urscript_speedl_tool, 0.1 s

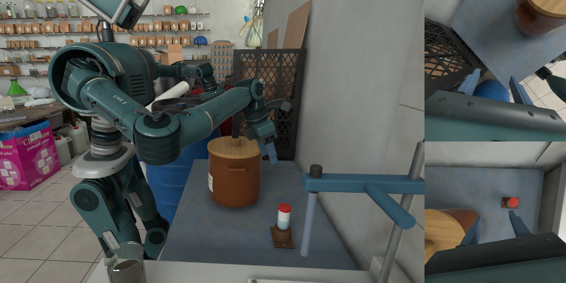R 166 287 676, 34 94 8, 21 0 -98, 58. L 28 265 1122, 29 96 1, -84 26 -48, 65. Base. Camera 542, 0 33 94, 100 1 0

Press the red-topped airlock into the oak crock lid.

speedl(in_tool([-0.013, 0.157, 0.154, 0.00, 0.03, 0.00]), a=5) # right
rq_move(120) # right
speedl(in_tool([0.000, 0.000, 0.000, 0.00, 0.00, 0.00]), a=5) # left
rq_move(105) # left
set_base([0.000, 0.000, 0.00])
